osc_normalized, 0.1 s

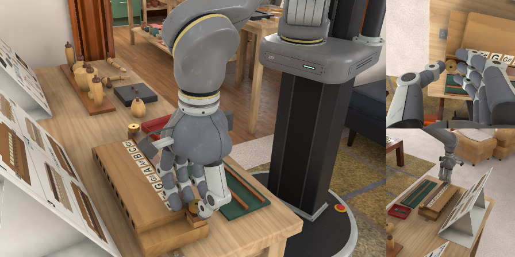R 745 203 80, 0 0 -100, -18 -98 0, 23, tips 0 -23 176, 30 18 177, 0 23 179, -30 18 177. Camera 1087 528 476, -63 -62 -48, -71 71 1

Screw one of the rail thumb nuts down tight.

[0.001, 0.001, -0.006, 0.005, -0.012, 0.177, 0.66, 0.000, -0.007, 0.000, 0.000, 0.010, 0.001, 0.000, 0.007, 0.001, 0.000, 0.013, 0.001]
